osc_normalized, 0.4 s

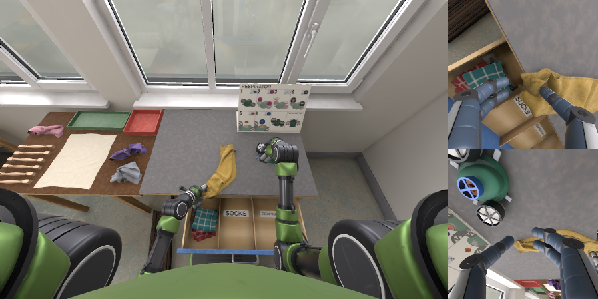R 529 -194 892, 25 27 -93, -92 37 -14, 29, tips 0 -24 145, 12 22 147, -12 23 147. L 342 119 770, 21 -14 -97, 81 -53 25, 50, tips 0 35 145, 12 -32 147, -12 -32 147. Base. Head 0 57. Camera 101 0 1601, 54 0 -84, 0 -100 0

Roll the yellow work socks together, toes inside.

[0.000, 0.000, 0.000, 0.000, 0.000, 0.000, 0.53, 0.000, 0.000, 0.000, 0.000, 0.000, 0.000, 0.000, 0.000, 0.000, 0.001, -0.004, -0.047, -0.178, -0.268, 0.007, 0.21, 0.000, 0.000, 0.000, 0.000, 0.000, 0.000, 0.000, 0.000, 0.000, 0.000, 0.000, 0.000, 0.000, 0.000]
